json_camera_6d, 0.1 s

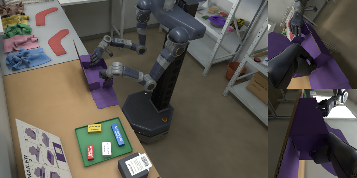R -323 -187 1579, -77 63 -3, 36 40 -84, 0, tips 17 47 121, 23 59 121, 6 44 75, -10 40 66, -21 39 60. L -190 -46 1446, -31 72 62, 37 69 -62, 0, tips 16 -38 124, 17 -50 125, 6 -46 63, -10 -42 56, -22 -42 51. Base. Camera 1087, 10 -69 -72
{"right": {"position": [-0.323, -0.187, 1.579], "rotation": [0.524, 0.661, 0.538, 0.359, 0.402, -0.843], "gripper": 0.000, "thumb": [0.017, 0.047, 0.121], "index": [0.023, 0.059, 0.121], "middle": [0.006, 0.044, 0.075], "ring": [-0.010, 0.040, 0.066], "little": [-0.021, 0.039, 0.060]}, "left": {"position": [-0.190, -0.046, 1.446], "rotation": [0.874, -0.039, 0.484, 0.372, 0.693, -0.617], "gripper": 0.000, "thumb": [0.016, -0.038, 0.124], "index": [0.017, -0.050, 0.125], "middle": [0.006, -0.046, 0.063], "ring": [-0.010, -0.042, 0.056], "little": [-0.022, -0.042, 0.051]}, "base": [0.000, 0.000, 0.000]}

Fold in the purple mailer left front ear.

{"right": {"position": [-0.324, -0.185, 1.579], "rotation": [0.522, 0.660, 0.540, 0.360, 0.403, -0.841], "gripper": 0.000, "thumb": [0.020, 0.065, 0.111], "index": [0.020, 0.042, 0.113], "middle": [0.007, 0.044, 0.075], "ring": [-0.010, 0.040, 0.066], "little": [-0.022, 0.040, 0.059]}, "left": {"position": [-0.191, -0.052, 1.452], "rotation": [0.920, 0.068, 0.386, 0.223, 0.717, -0.660], "gripper": 0.000, "thumb": [0.019, -0.069, 0.109], "index": [0.024, -0.020, 0.108], "middle": [0.006, -0.046, 0.063], "ring": [-0.011, -0.042, 0.057], "little": [-0.022, -0.042, 0.050]}, "base": [0.000, 0.000, 0.000]}
